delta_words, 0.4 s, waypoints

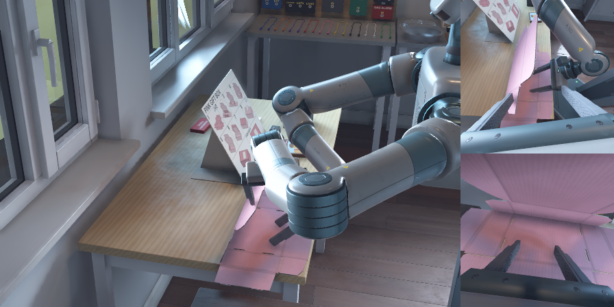R 142 981 1482, -70 70 16, 23 0 97, 90. L 130 804 1374, 16 82 55, 99 -14 -8, 128. Base. Camera 1000, 0 44 90, 100 0 0

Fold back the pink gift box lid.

R down 7 away 1 tipright 1 L right 62 down 53 near 15 tipright 1 B500500500
